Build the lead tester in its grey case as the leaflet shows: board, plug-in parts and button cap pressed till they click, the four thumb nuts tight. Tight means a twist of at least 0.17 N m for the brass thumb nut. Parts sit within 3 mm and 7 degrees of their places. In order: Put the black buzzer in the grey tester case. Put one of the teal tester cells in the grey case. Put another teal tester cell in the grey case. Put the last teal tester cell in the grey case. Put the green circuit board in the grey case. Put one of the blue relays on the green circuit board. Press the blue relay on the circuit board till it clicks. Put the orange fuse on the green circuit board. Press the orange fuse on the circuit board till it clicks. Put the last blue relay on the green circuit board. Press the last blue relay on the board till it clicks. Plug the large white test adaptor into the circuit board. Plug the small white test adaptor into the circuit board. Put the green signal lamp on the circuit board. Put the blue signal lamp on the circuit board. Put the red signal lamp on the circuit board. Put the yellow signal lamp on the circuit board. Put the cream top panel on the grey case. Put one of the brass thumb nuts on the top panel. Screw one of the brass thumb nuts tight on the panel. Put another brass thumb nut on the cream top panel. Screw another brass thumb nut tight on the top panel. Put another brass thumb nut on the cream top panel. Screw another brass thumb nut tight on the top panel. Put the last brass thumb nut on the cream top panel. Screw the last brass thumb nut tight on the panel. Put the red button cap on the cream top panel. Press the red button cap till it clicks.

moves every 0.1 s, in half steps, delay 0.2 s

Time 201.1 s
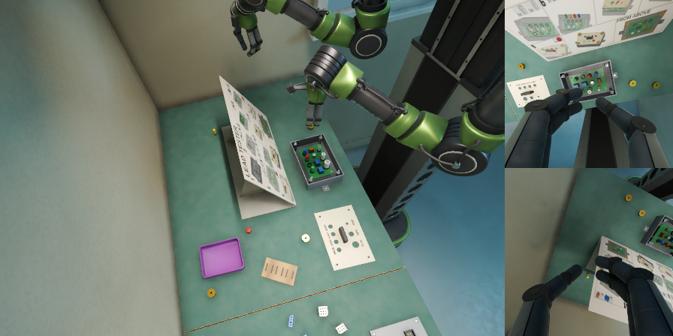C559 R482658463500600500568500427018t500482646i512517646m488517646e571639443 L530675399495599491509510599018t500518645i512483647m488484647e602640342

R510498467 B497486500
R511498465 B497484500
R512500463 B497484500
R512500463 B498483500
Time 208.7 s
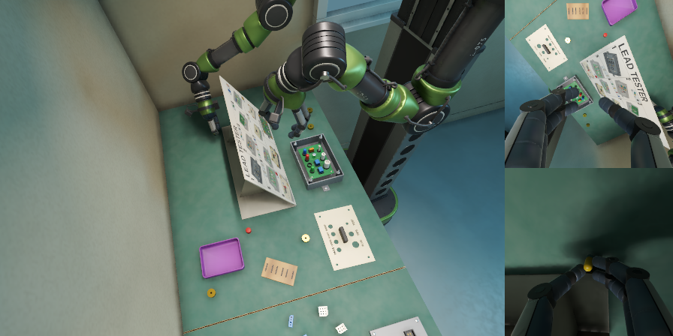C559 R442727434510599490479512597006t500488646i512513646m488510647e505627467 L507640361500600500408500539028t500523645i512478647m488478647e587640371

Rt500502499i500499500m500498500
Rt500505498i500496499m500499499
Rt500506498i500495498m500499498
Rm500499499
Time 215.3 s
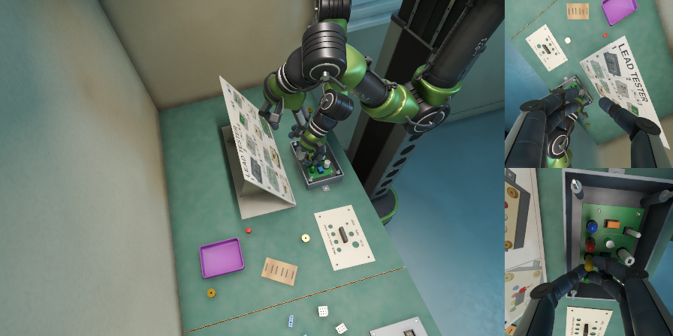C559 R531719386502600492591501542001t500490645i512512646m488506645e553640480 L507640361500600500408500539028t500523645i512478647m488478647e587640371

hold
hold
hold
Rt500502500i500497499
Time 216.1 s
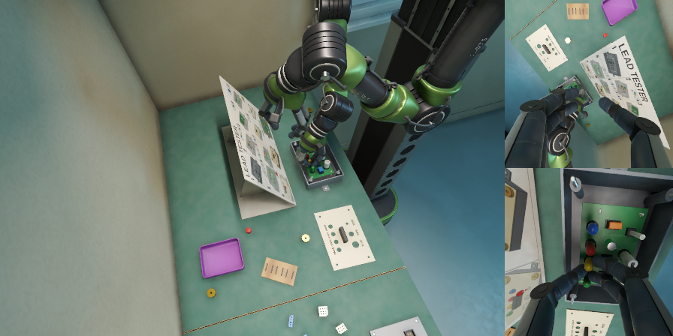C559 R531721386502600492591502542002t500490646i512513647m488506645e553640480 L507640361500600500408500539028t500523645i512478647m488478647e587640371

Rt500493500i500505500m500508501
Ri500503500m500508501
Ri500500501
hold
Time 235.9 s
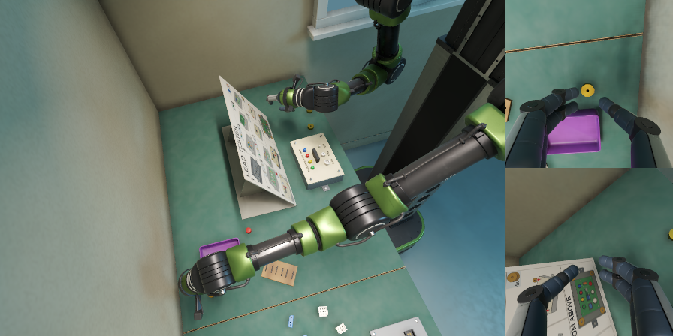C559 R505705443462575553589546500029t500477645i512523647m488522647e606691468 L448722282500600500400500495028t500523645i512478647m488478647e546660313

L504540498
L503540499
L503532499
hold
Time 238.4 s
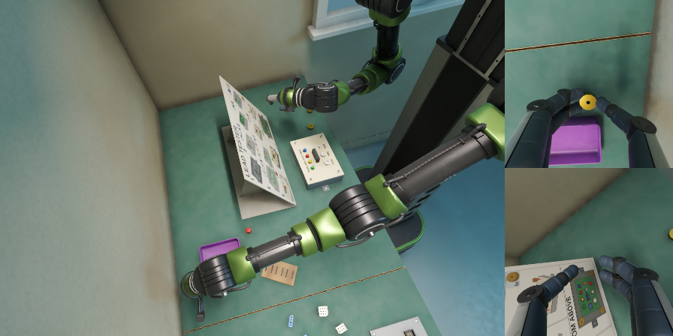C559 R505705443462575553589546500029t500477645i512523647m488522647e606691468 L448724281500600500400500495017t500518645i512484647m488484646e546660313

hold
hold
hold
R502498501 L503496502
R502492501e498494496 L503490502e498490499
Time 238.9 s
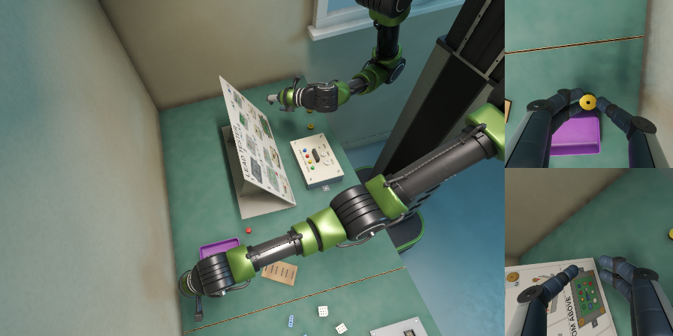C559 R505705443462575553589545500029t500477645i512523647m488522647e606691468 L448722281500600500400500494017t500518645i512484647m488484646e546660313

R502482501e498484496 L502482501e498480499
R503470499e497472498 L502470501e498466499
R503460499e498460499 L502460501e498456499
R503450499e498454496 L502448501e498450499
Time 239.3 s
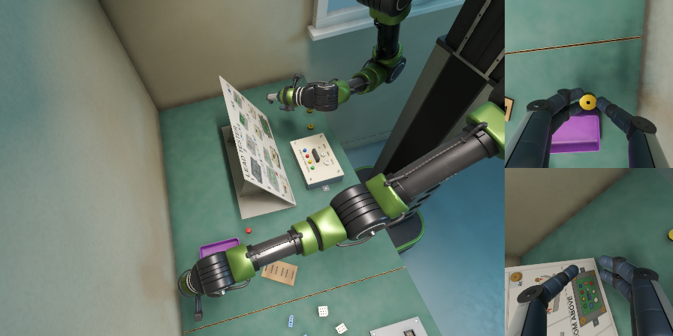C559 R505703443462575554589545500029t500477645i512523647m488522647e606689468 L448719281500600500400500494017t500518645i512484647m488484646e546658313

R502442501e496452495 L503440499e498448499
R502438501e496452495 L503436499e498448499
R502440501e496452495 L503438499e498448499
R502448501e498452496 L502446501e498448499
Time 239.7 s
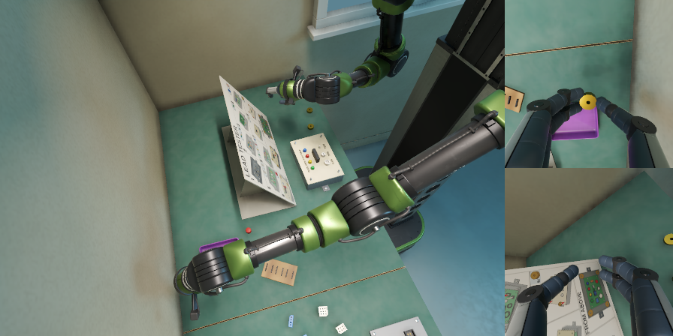C559 R505693443462575553589546500029t500477645i512523647m488522647e605681467 L448710281500600500400500495017t500518645i512484647m488484646e547650313

R502450501e498452496 L502450501e498448499
R502454501e499452497 L503452502e498448499
R503450499e497450498 L503448502e498448499
R503450499e498450499 L503448502e498446499
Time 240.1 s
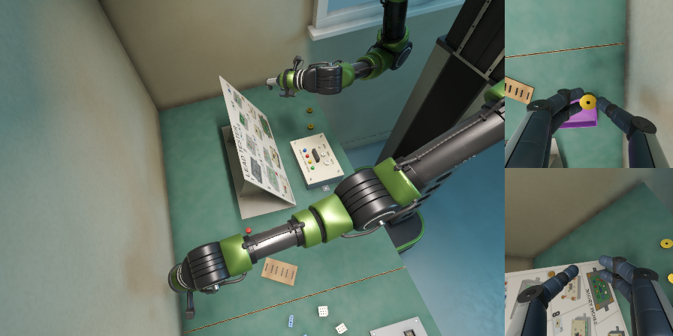C559 R505684443462575553589545500029t500477645i512523647m488522647e605673467 L448701281500600500400500494017t500518645i512484647m488484646e547641313

R503446499e498450496 L502446501e498444499
R502448501e499450497 L502448501e498444499
R502446501e498450496 L502444501e498446499
R502448501e499450497 L503446499e498446499
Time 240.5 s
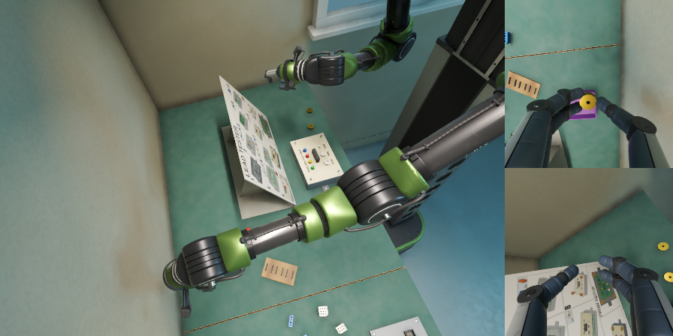C559 R505676443462575553589545500029t500477645i512523647m488522647e605664467 L448692281500600500400500494017t500518645i512484647m488484646e547633313

R503448502e499450497 L503448499e498446499
R503452502e499450497 L503450499e498446499
R502452501e499452497 L502450501e498446499
R503452499e498452496 L502450501e498446499
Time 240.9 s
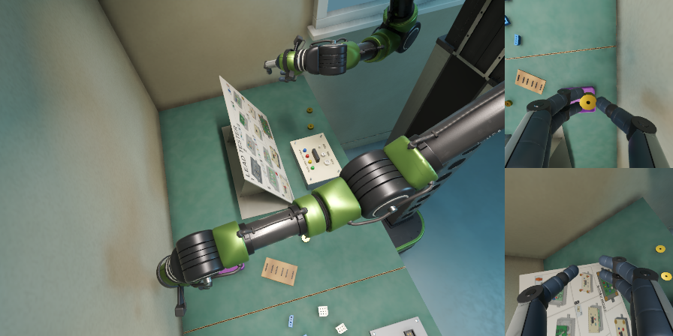C559 R505667443462575553589545500029t500477645i512523647m488522647e605655467 L448684281500600500400500494017t500518645i512484647m488484646e547624313

R503448499e498452496 L503448502e498448499
R503450499e498450496 L503448502e498446499
R502446501e498450496 L503444502e498446499
R502450501e498450496 L503448499e498444499
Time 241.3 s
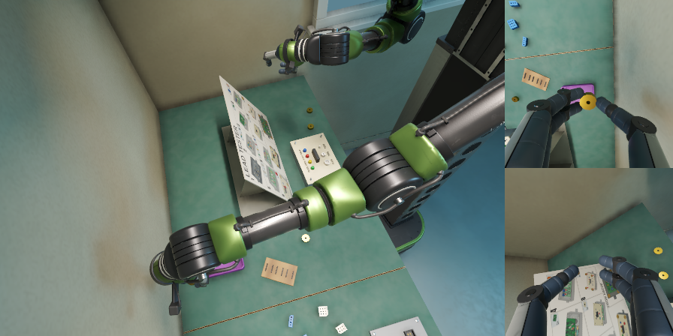C559 R505658443462575553589545500029t500477645i512523647m488522647e605646467 L448675281500600500400500494017t500518645i512484647m488484646e547615313

R502448501e498450496 L503446499e498446499
R502450501e498450496 L503448499e498446499
R502448501e498450496 L502448501e498446499
R504448500e498450496 L502448501e498446499
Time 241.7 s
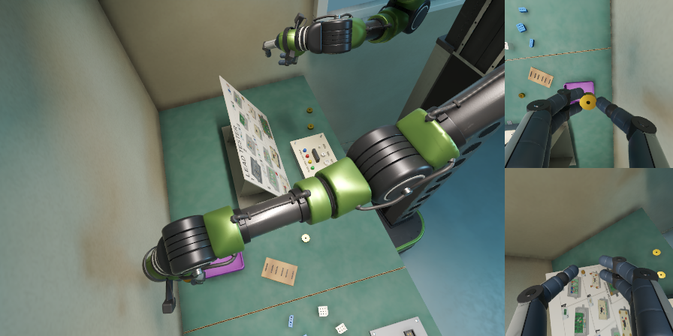C559 R505650443462575553589545500029t500477645i512523647m488522647e605638467 L448666281500600500400500495017t500518645i512484647m488484646e547607313

R504450500e497452498 L502448501e498446499
R504450500e498452496 L503448502e498448499
R502454501e499452497 L503452502e498448499
R502460501e501450498 L504460500e498446499
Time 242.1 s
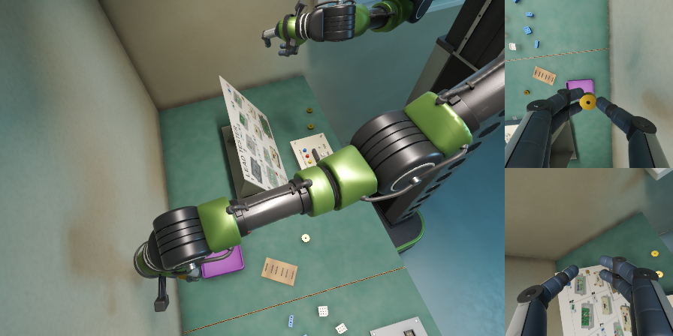C559 R505641443462575553589545500029t500477645i512523647m488522647e605629468 L448658281500600500400500494017t500518645i512484647m488484646e547598313

R502472501e501458498 L503470499e497454498
R502482501e499474497 L503480499e497468498
hold
hold
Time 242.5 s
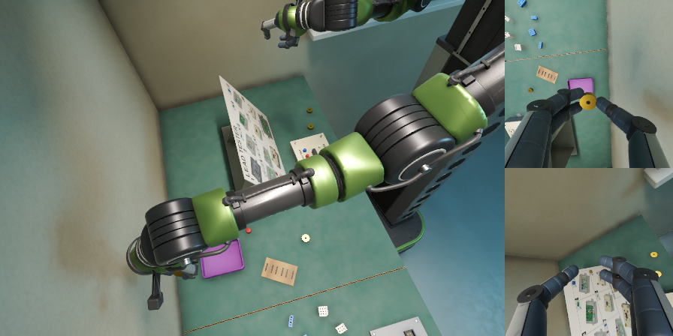C559 R505636443462575554589545500029t500477645i512523647m488522647e606621468 L448652281500600500400500495017t500518645i512484647m488484646e547590313

hold
L524506519500506500500
L548516540500514500500
R504498500 L582534569500526500500
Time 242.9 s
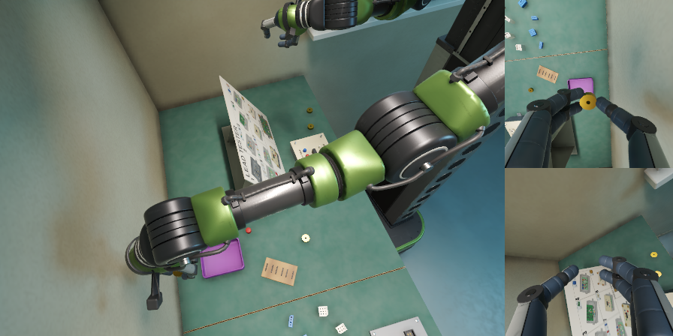C559 R505635443462575554589545500029t500477645i512523647m488522647e606621468 L448652282500600500400500495017t500518645i512485647m488484646e547591313

L605540590499536502500
L620548603500546500500
L625550606500552500500
L625550606501556498500
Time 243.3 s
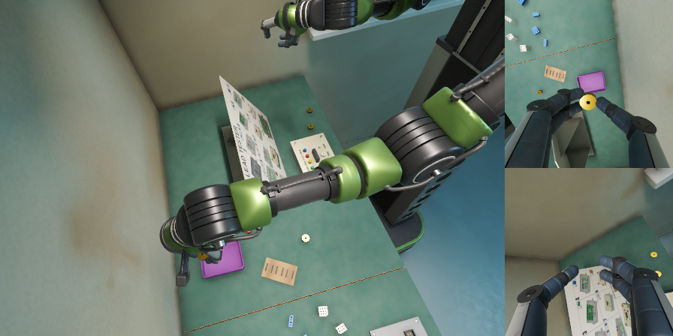C559 R505635443462575553589545500029t500477645i512523647m488522647e606621468 L464659295499600499401500514017t500518645i512485647m488484646e564610321

L625552606501558498500
L624552608501560498500
L624552608501560498500
L622552609501558498500
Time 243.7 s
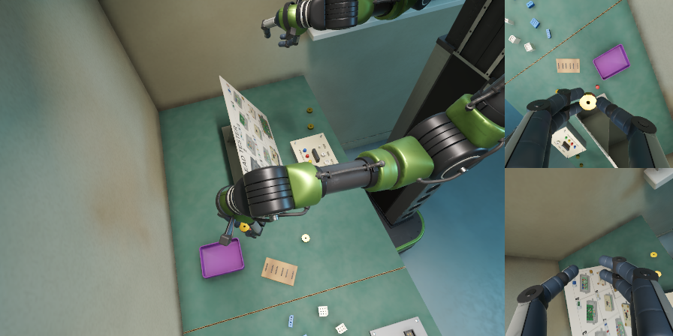C559 R505635443462575553589545500029t500477645i512523647m488522647e606621468 L486668313499600499411500546017t500518645i512485647m488484646e584623330

L619552614501556498500
L610554620501550498500
L602554627501544498500
L590554634503532499500
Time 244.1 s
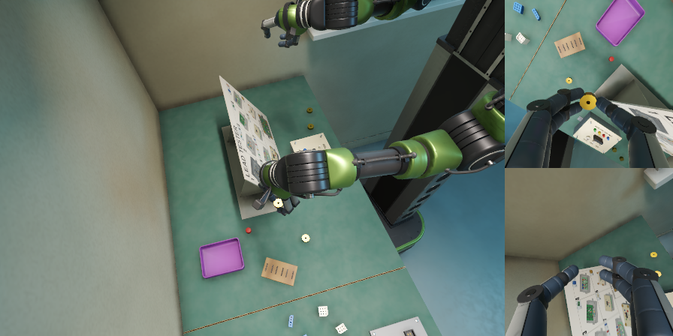C559 R505635443462575553589546500029t500477645i512523647m488522647e606621468 L506677333499600499431501572017t500518645i512485647m488484646e603629337

L581554638503520499500
L573552645
L566552648
L564550651
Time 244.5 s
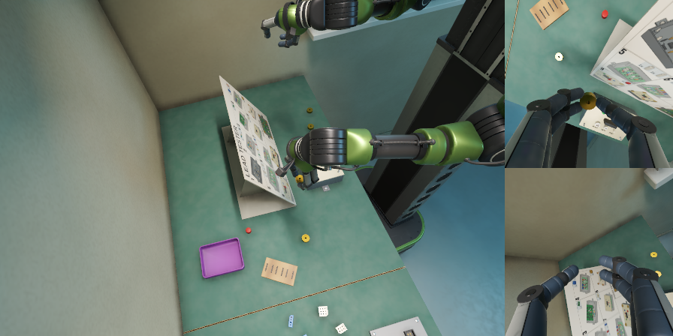C559 R505635443462575553589545500029t500477645i512523647m488522647e606621467 L520686356500600499443501582017t500518645i512485647m488484646e617630340

L562552650
L562552650
L562552650
L561554649
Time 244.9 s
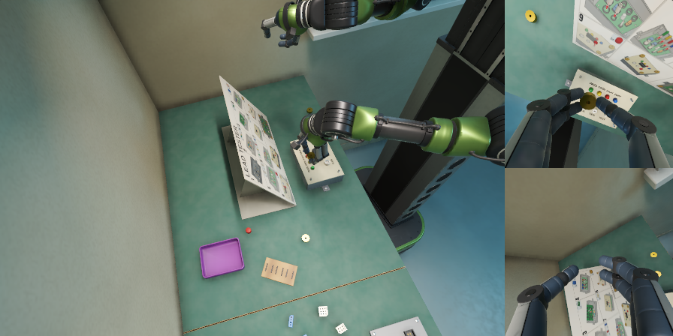C559 R505635443462575553589546500029t500477645i512523647m488522647e606621467 L531695382500600499443501582017t500518645i512485647m488484646e622630339

L558556646
L550562627
L541564603
L525558564
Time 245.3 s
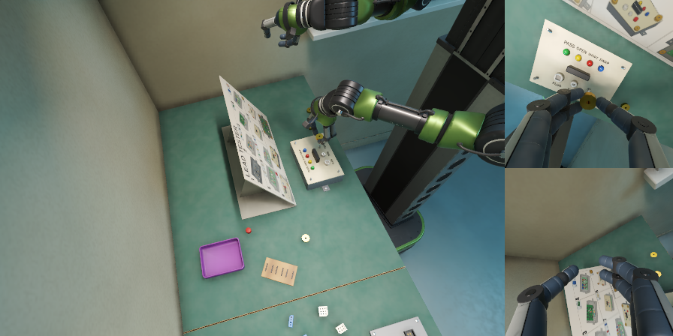C559 R505635443462575553589546500029t500477645i512523647m488522647e606621467 L541705406500600499443501582017t500518645i512485647m488484646e617630341

L512546530
L504528509
hold
hold
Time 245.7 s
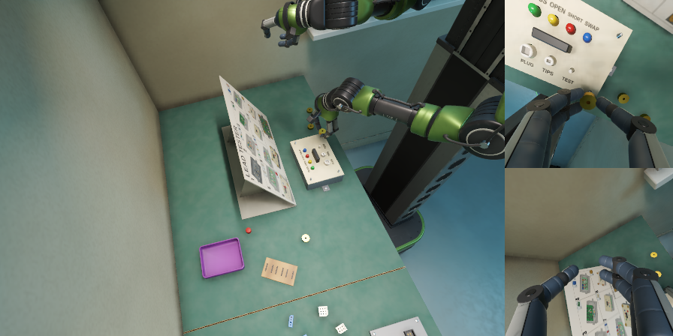C559 R505635443462575553589546500029t500477645i512523647m488522647e606621468 L544714415500600499443500582017t500518645i512485647m488484646e614630345

L501500498
hold
hold
hold
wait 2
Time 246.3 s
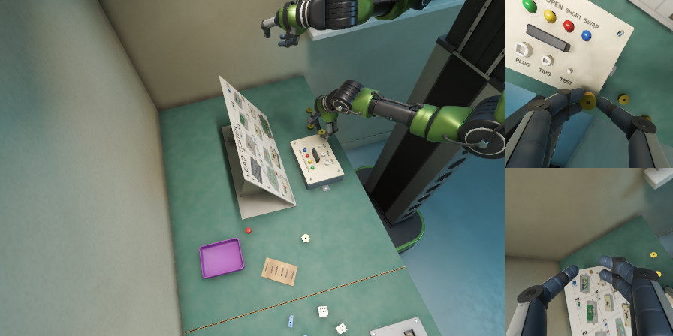C559 R505635443462575553589546500029t500477645i512523647m488522647e606621468 L544714415500600500443500582017t500518645i512485647m488484646e614630345

L500502500498500499500
L500506500
L498510499
L500512500498500499500
L500514500
L500514500
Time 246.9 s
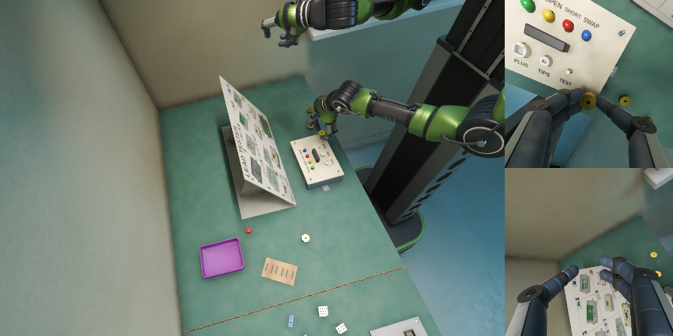C559 R505635443462575553589546500029t500477645i512523647m488522647e606621468 L544716415500600499443501582017t500518645i512485647m488484646e613630346

L500510500
hold
hold
hold
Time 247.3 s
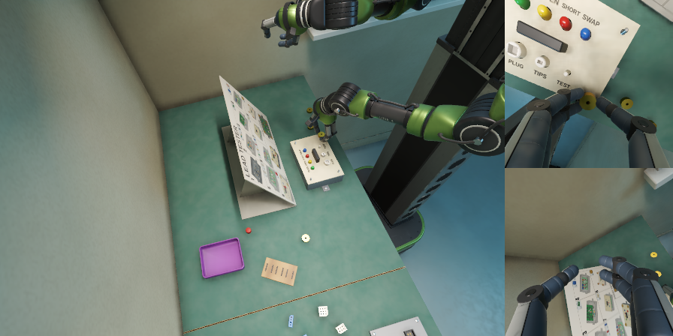C559 R505635443462575553589546500029t500477645i512523647m488522647e606621468 L544718415501600498443502582017t500518645i512484647m488484647e612629346

L502498497503526499500t500492498i500508497m500506498
L502498497504554500500t500486495i500512495m500511496
L502498497504586500500t500483493i500514494m500513495
L503498499502606501500i500513495
L503498499502622501500m500511496
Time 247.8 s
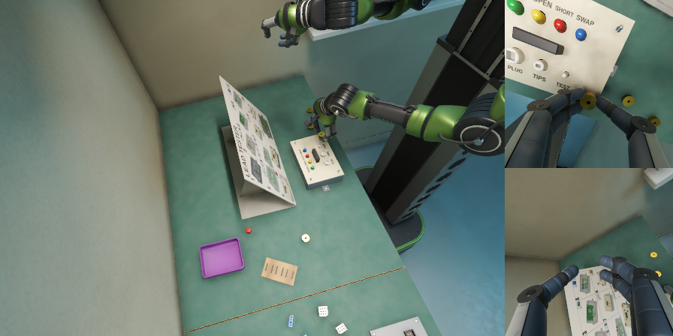C559 R505635443462575553589546500029t500477645i512523647m488522647e606621468 L544718414501600499459501591015t500518645i512486646m488486646e611629347

L501496498503634499500
L501496498501642498500
L500498500501646498500
L500498500499648497500
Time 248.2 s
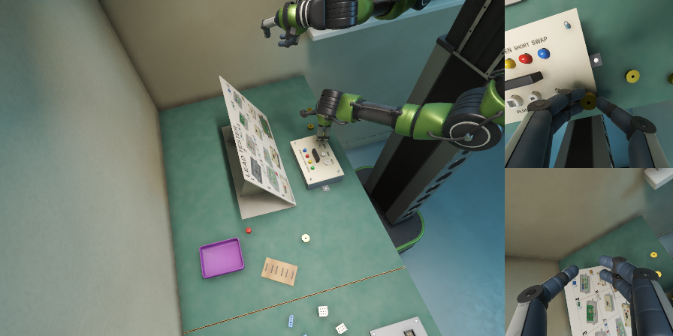C559 R505635443462575553589546500029t500477645i512523647m488522647e606621468 L544718415499600500529501596015t500518645i512486646m488486646e602628352

L501496498499646497500
L501496498499646497500
L500496500499646497500
L500496500498646499500
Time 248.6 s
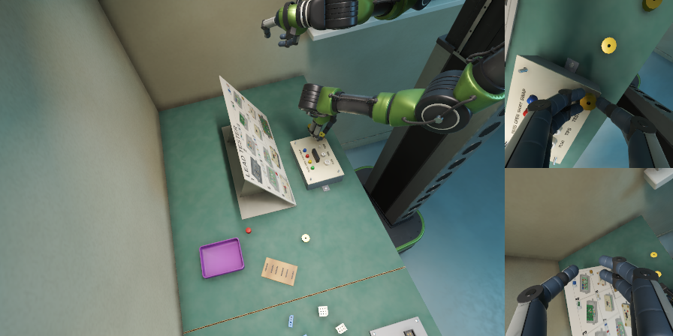C559 R505635443462575553589546500029t500477645i512523647m488522647e606621468 L544718415499600500592501540015t500518645i512486646m488486646e588622363

L500496500498646499500
L500496500497646501500
L500496500497648501500
L500496500497648501500
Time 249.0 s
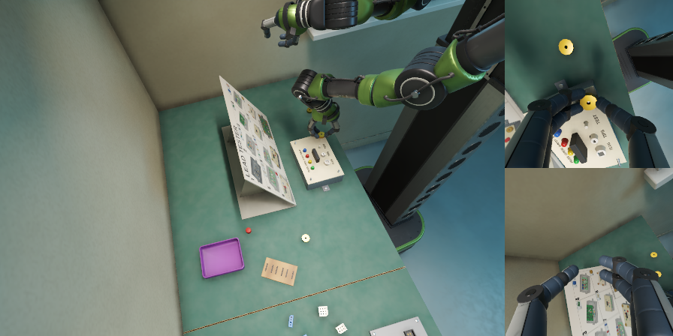C559 R505635443462575553589546500029t500477645i512523647m488522647e606621468 L544718415500600501590500456015t500518645i512486646m488486646e582616374

L500496500497648501500
L500496500499646502500
L500496500499646502500
L500496500501646503500
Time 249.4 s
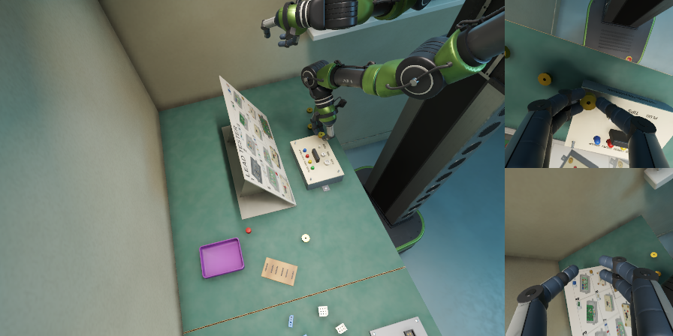C559 R505635443462575553589545500029t500477645i512523647m488522647e606621467 L544718414501600500525500403015t500518645i512486646m488486646e589618375

L499496502500648504500
L502496501500648504500
L502496501500648504500
L502496501501646503500
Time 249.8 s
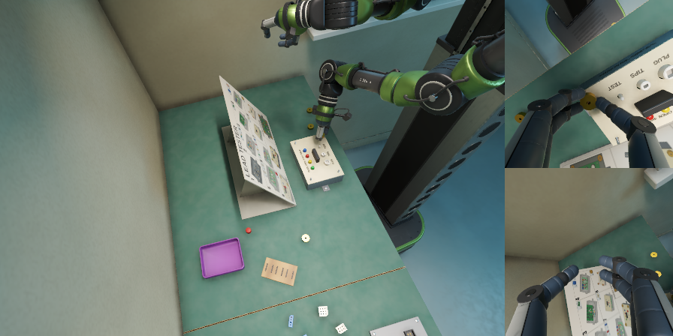C559 R505635443462575553589545500029t500477645i512523647m488522647e606621467 L544718414501600500442501418015t500518645i512486646m488486646e601625364

L502498501501646503500
L502496501502634504500
L502496501502612504500t500484494i500511496m500510496
L502496501502560504500t500492497i500505498m500505498
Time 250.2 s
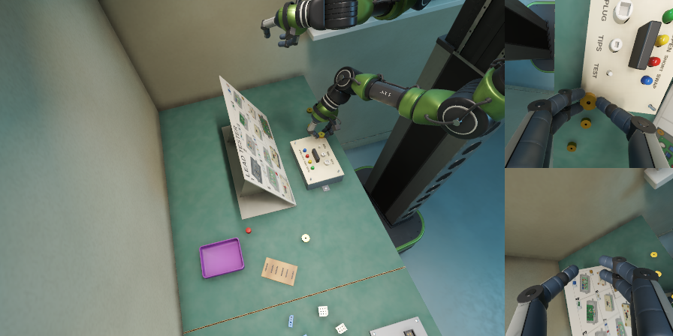C559 R505635443462575553589545500029t500477645i512523647m488522647e606621468 L544718414502600499400501491015t500518645i512486646m488486646e609629352

L502496501502500504500t500501500i500500499m500499500
L502498501502438501500t500502500i500499500m500499500
L502498501502394501500t500503500i500498500m500497500
L500498500500368500500t500503500i500496500m500496500
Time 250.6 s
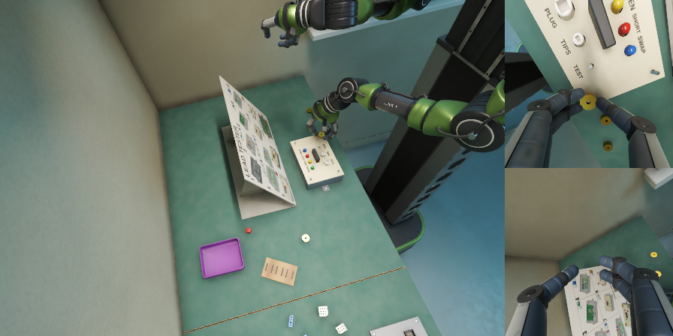C559 R505635443462575553589546500029t500477645i512523647m488522647e606621468 L544718414500600500402500520018t500519645i512485646m488485646e611629350

L500498500499358502500
L500498500499354502500
L500498500497354501500t500499500i500496500m500497500
L500498500498354499500t500499500
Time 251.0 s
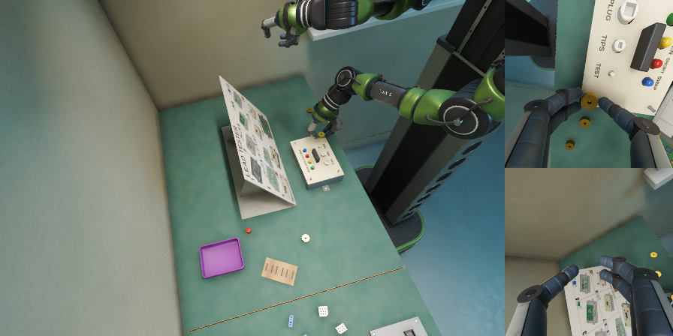C559 R505635443462575553589546500029t500477645i512523647m488522647e606621468 L544718415500600501415501447024t500523645i512482646m488481646e604626361

L501498498498354499500t500500501
L501498498499354497500t500501500
L502496497499354497500
L501496498499354497500
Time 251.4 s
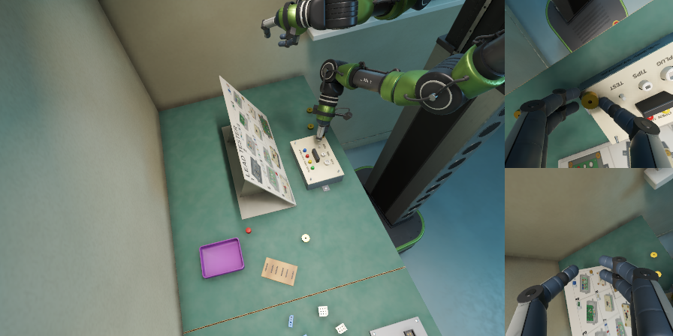C559 R505635443462575553589546500029t500477645i512523647m488522647e606621468 L544718415499600501486500401027t500523646i512479646m488479646e592620373

L502496497499354497500
L501498498500354496500
L502498497502354497500
L501498498501354498500
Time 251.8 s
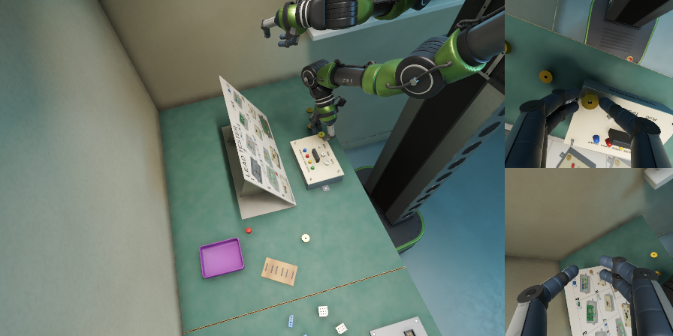C559 R505635443462575553589546500029t500477645i512523647m488522647e606621468 L544718415499600499566500425028t500523645i512478646m488478646e583615376

L504500498503356499500
L503500499503356499500
L503500499503354499500
L503498499503354499500
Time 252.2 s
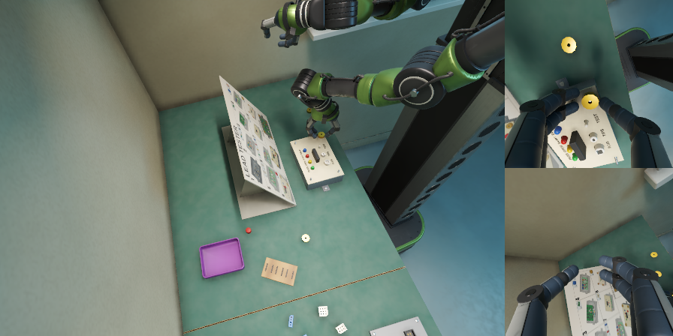C559 R505635443462575553589545500029t500477645i512523647m488522647e606621468 L543718415500600499600500501028t500523645i512478646m488478646e585620366

L503498499502354501500
L503498499502354501500
L503498499503354502500
L503498499502358504500
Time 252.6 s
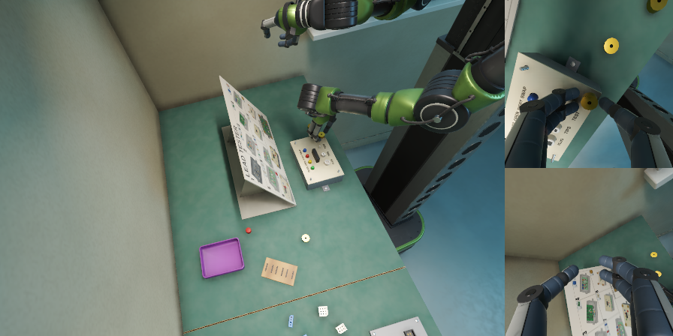C559 R505635443462575553589545500029t500477645i512523647m488522647e606621467 L544718415501600499564501577028t500523645i512478646m488478646e597626355

L503498499502366504500
L502498501502378504500t500495500i500505500m500505500
L500500500502394504500t500490500i500510500
L499498502502416504500t500493500i500504500
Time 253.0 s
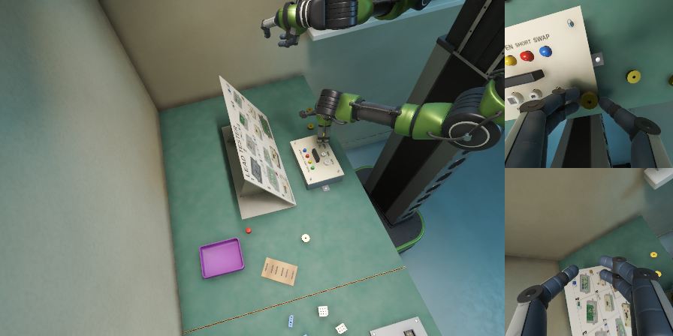C559 R505635443462575553589546500029t500477645i512523647m488522647e606621468 L544718414502600499487501599028t500523645i512478646m488479646e609629348

L500498500502448504500t500502500i500505500m500505500
Li500499500
L501500498t500499499i500501500m500502500
Lt500489497i500505498m500504498
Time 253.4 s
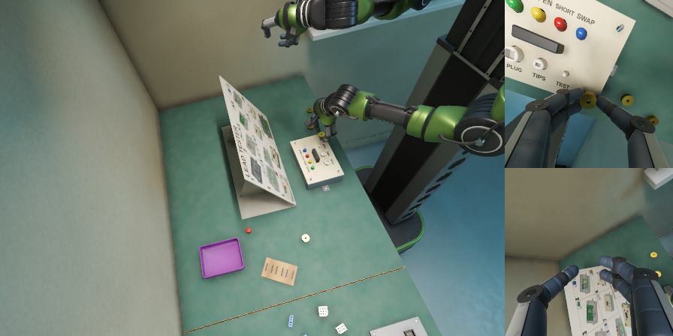C559 R505635443462575553589546500029t500477645i512523647m488522647e606621468 L544718415501600501444500583019t500520646i512484647m488484647e613630345

Lt500486496i500508497m500507497
L500500500498508499500t500489497i500507498
L501500498498532499500t500489496i500508497m500508497
L502498497500560500500t500488496i500509497m500509497
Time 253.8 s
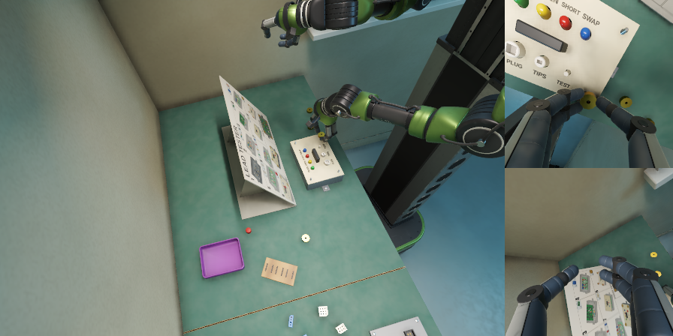C559 R505635443462575553589546500029t500477645i512523647m488522647e606621468 L544718415500600501443499582016t500518645i512485646m488485646e612630346

L502498497500588500500
L501498498502608501500t500485494i500511496m500510496
L501500498502624501500t500483493i500511496m500511496
L501500498503636499500i500512495
